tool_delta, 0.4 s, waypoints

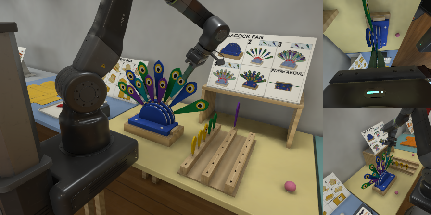R 108 240 893, -43 87 26, -51 0 -86, 3. Base. Camera 557, 1 40 92, 100 -3 0

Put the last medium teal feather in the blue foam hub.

R499499511500500501497 B500500500
